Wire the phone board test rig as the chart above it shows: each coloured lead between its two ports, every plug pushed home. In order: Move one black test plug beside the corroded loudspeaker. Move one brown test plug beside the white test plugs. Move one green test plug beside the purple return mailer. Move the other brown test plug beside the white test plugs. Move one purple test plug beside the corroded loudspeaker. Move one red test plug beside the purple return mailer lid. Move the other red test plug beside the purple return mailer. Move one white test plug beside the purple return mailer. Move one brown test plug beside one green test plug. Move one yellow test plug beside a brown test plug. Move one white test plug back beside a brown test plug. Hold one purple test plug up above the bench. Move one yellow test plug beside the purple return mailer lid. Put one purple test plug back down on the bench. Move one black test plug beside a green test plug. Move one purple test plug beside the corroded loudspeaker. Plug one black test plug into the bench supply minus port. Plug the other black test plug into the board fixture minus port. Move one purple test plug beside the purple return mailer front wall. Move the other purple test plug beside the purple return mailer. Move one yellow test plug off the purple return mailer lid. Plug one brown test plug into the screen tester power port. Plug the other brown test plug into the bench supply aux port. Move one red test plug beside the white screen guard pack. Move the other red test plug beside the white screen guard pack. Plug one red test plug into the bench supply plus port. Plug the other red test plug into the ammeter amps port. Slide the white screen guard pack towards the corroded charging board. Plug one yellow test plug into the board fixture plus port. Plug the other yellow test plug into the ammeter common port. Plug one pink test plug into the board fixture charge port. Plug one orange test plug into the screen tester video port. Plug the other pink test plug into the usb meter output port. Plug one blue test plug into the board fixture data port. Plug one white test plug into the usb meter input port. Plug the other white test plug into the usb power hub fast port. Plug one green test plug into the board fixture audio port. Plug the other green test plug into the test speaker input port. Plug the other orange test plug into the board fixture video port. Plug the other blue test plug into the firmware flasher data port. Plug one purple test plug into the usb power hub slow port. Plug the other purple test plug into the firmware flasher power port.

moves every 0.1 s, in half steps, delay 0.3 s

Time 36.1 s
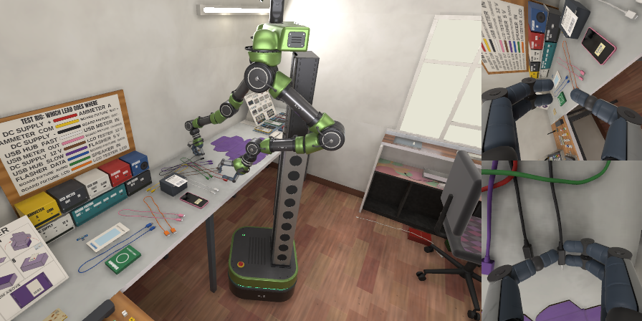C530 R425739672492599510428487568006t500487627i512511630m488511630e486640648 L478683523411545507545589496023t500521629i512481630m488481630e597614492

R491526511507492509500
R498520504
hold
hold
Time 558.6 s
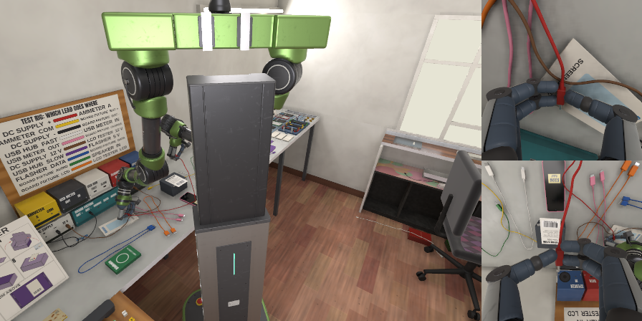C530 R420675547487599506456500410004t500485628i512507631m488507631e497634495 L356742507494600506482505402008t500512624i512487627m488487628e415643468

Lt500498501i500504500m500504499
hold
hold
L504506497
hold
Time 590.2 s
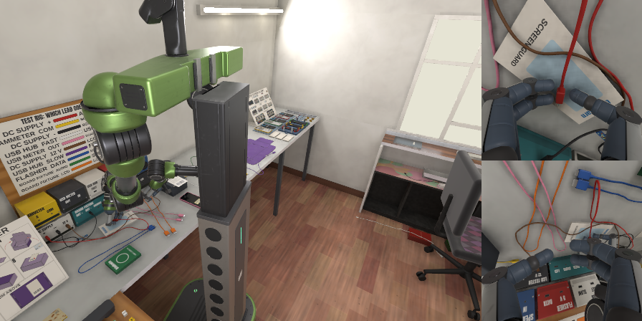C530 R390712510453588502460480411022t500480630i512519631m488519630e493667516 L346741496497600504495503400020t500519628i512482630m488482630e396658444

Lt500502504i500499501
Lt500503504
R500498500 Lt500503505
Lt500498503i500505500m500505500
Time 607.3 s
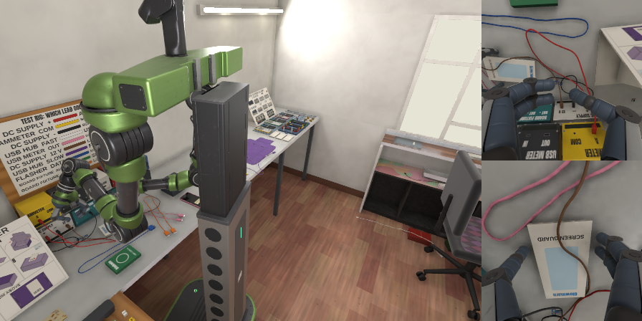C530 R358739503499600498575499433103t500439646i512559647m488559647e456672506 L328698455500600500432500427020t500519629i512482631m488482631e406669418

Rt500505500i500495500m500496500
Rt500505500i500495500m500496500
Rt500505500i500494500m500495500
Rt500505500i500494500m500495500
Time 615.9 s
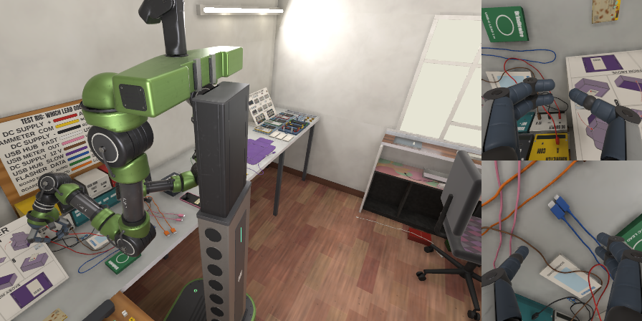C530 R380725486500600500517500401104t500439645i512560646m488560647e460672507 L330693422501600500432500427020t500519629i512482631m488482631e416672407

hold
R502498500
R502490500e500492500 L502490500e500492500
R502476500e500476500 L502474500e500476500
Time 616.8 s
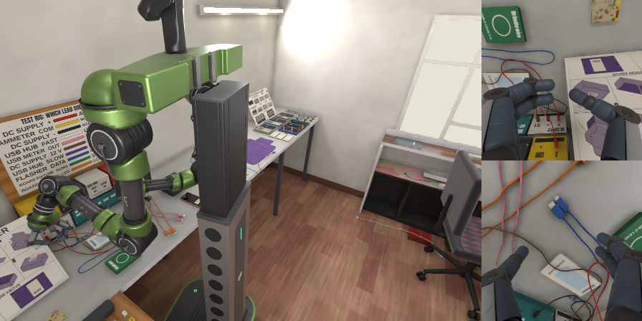C530 R380723486500600500516500401104t500439645i512560646m488560647e460669506 L330696421500600500432500427020t500519629i512482631m488482631e417669406

R502442500e500444500 L502442500e500444500
R502444500e500444500 L502444500e500444500
R502450498e500444500 L504450501e502444498
R502464498e500452500 L504464501e504452499
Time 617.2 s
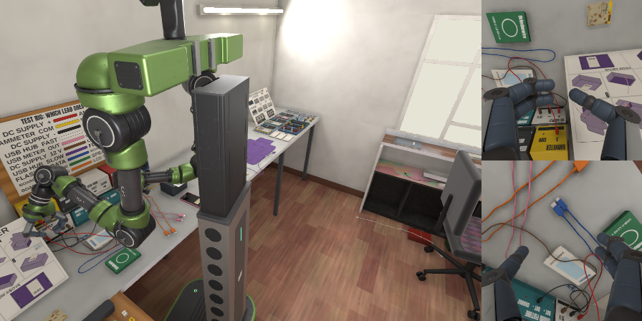C530 R380712486500600500516500401104t500439645i512560646m488560647e460660506 L330684421500600500432500427020t500519629i512482631m488482631e417660406

hold
hold
R502498500
hold
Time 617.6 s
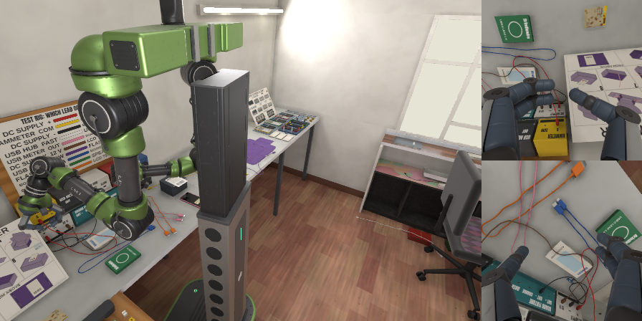C530 R380704485500600500516500401104t500439645i512560646m488560647e460651506 L330676421500600500432500427020t500519629i512482631m488482631e417651406

hold
L502498500 B497500499
B490499498
B479498496
B467497494
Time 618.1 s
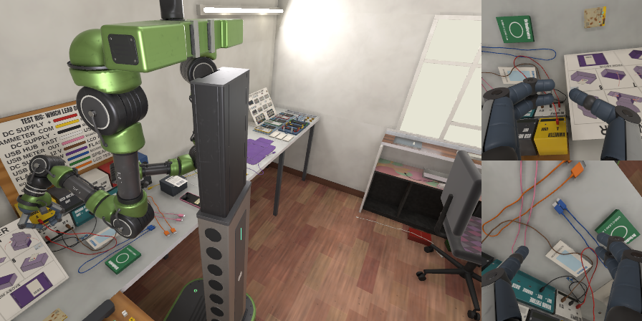C530 R380703485500600500516500401104t500439645i512560646m488560647e460650506 L330675421500600500432500427020t500519629i512482631m488482631e418649406

B457496491
B448495490
B441494489
B435494487
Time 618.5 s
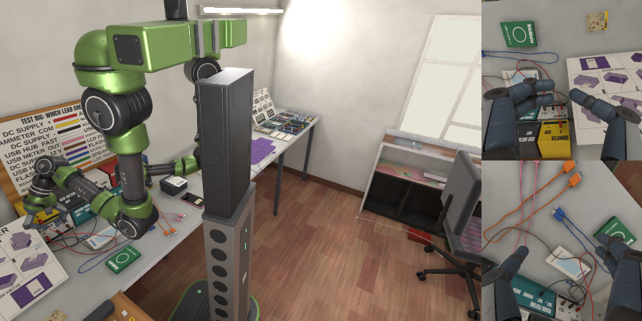C530 R387703485501600500515500401104t500439645i512560646m488560647e469650505 L336676421501600500431500427020t500519629i512482631m488482631e425650404

B433494486
B432494486
B433493487
B435494487
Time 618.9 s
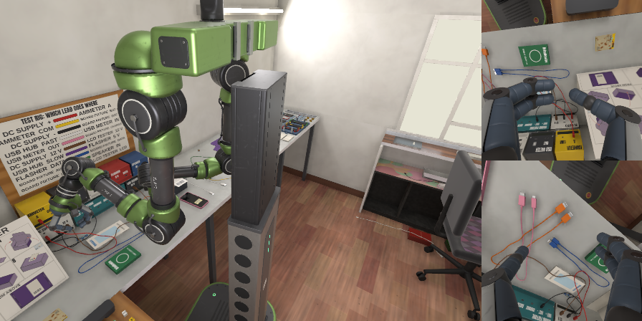C530 R409703481500600500513500401104t500439645i512560646m488560647e494650498 L357675419500600500429500429020t500519629i512482631m488482631e447649400

B440494488
B447495490
B456496492
B465497493
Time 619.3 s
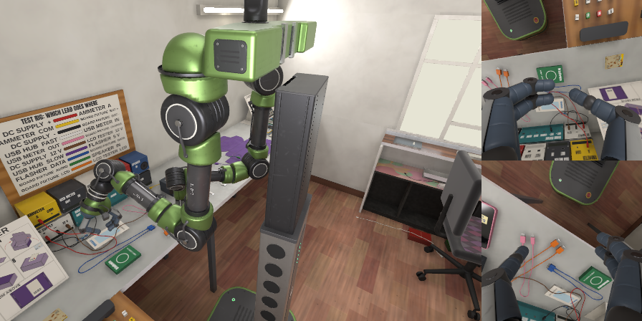C530 R442703476500600500508500400104t500439645i512560646m488560647e523650490 L386675416500600500426500433020t500519629i512482631m488482631e472649394

B476498495
B488499497
B498498498
B504493496
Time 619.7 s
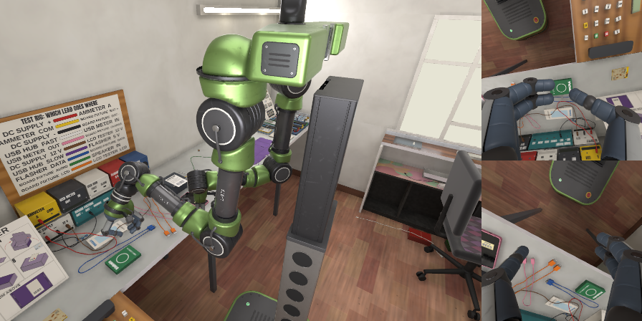C530 R462703471500600500505500400104t500439645i512560646m488560647e543650483 L405675413500600500424500435020t500519629i512482631m488482631e490649388

B508487491
B511480486
B514474482
B518467478
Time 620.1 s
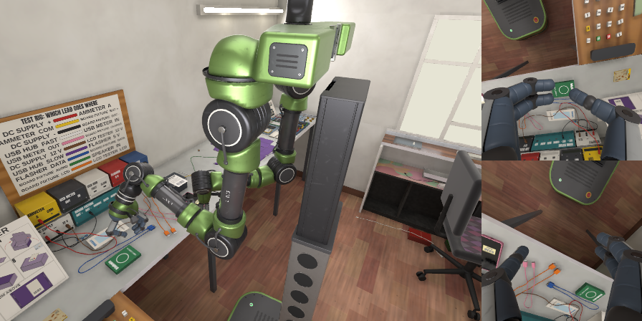C530 R465703471500600500505500400104t500439645i512560646m488560647e547650484 L408675413500600500424500435020t500519629i512482631m488482631e492649389

B521462474
B524456470
B526452466
B528447463
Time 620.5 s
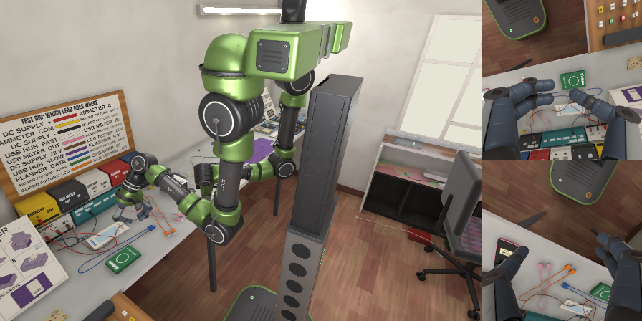C530 R467703488500600500499500400104t500439645i512560646m488560647e549650495 L406675433500600500421500439020t500519629i512482631m488482631e490649404

B530444461
B532440459
B533437457
B534435456
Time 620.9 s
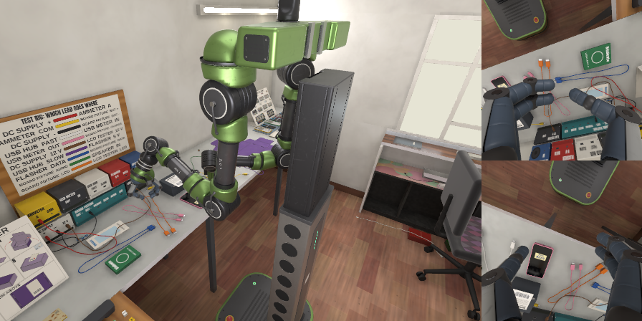C530 R472703517501600500490500401104t500439645i512560646m488560647e555650517 L407676469500600500415500447020t500519629i512482631m488482631e488649431

B534435455
B535435454
B535434454
B534435456
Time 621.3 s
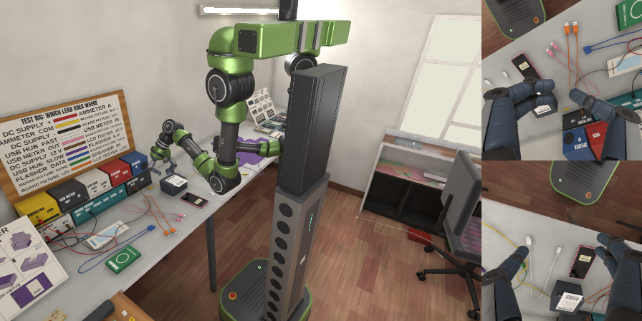C530 R484703555500600500477500403104t500439645i512560646m488560647e566650544 L413675515500600500409500458020t500519629i512482631m488482631e489649468

B533437457
B532440458
B530443460
B528446463
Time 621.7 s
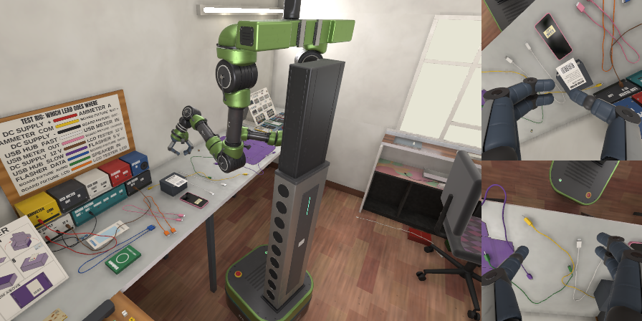C530 R502703593500600500465500406104t500439645i512560646m488560647e582650571 L426676563500600499404500471020t500519629i512482631m488482631e495649506

B527451466
B524456469
B521461473
B518466477
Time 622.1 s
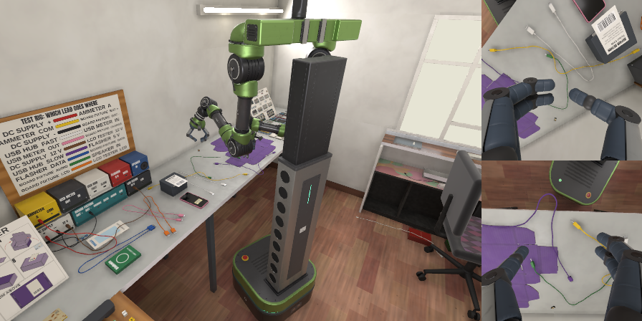C530 R522703625500600500454500411104t500439645i512560646m488560647e599650593 L443675603500600499402500482020t500519629i512482631m488482631e504649538

B516473481
B512480485
B508486490
B504492495
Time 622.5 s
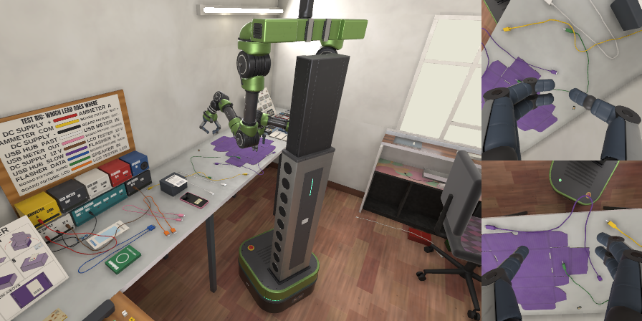C530 R538703645500600500447500415104t500439645i512560646m488560647e612650607 L458675630500600499400500490020t500519629i512482631m488482631e513649560

hold
hold
hold
hold
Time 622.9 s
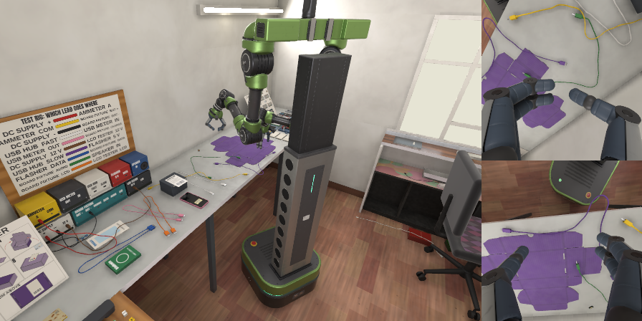C530 R545703653500600500444500417104t500439645i512560646m488560647e617650612 L464675641500600499400500494020t500519629i512482631m488482631e517649569

hold
hold
hold
hold
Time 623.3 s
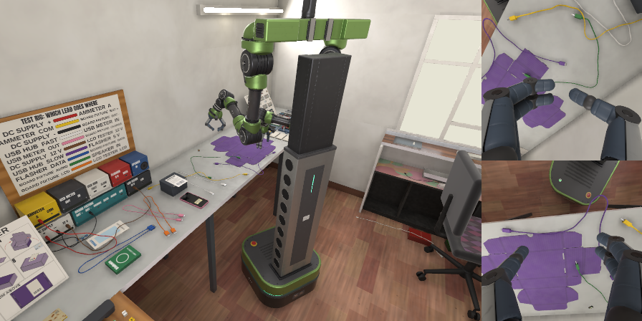C530 R544703652500600500444500417104t500439645i512560646m488560647e617650612 L463675640500600500400500494020t500519629i512482631m488482631e517649569

hold
R497502492501514504500t500505500i500495500m500496499
R494508485501528508500t500513500i500487500m500489500
R487514476500540514500i500487500m500488500
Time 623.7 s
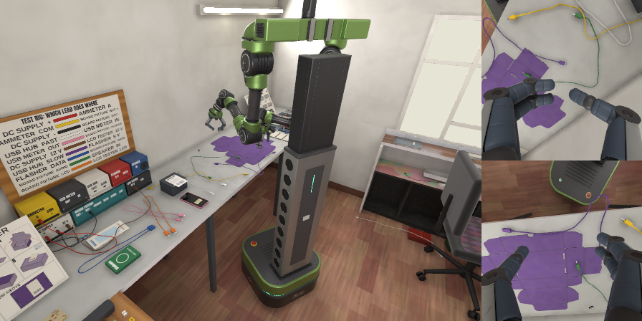C530 R544703652500600500444500417104t500439645i512560646m488560647e617650612 L464675640500600500400500494020t500519629i512482631m488482631e517649569

R482520469500546518500t500513499i500487499m500487500
R477526463497552524500t500512492i500487492m500488494
R473532460496558528500t500513488i500487488m500488490
R469536456494568531500t500513486i500487486m500487485
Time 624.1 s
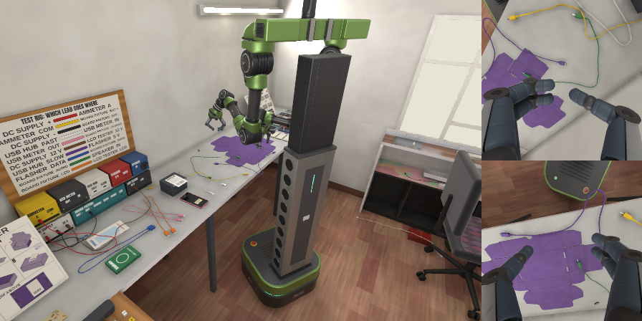C530 R543704650496600500435498424085t500449645i512551646m488552647e616650613 L463675640500600500400500494020t500519629i512482631m488482631e517649569

R466538451490576533500t500511490i500489491m500489489
R462536447488584529500t500511495i500490496m500490494
R459536444485590524500t500510498i500491499m500490498
R457534440482596516500t500506499i500494499m500494499
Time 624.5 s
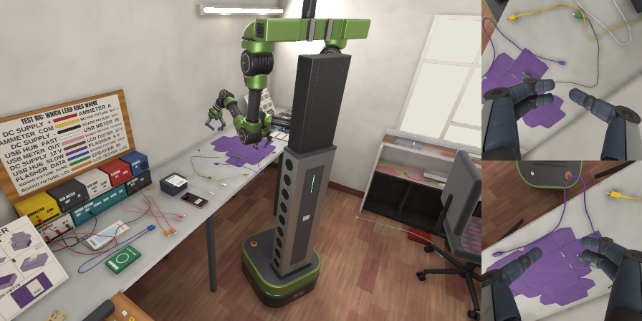C530 R539708645485599502418488444057t500462637i512536637m488537640e617650612 L463675640500600500400500494020t500519629i512482631m488482631e517649569

R456534438481600508500t500505500i500494500m500494500
R458532436480600497500t500502500i500498500m500497500
R462530437479600487500t500502499i500498499m500498499
R468528437481596477500t500502500i500498500m500497500
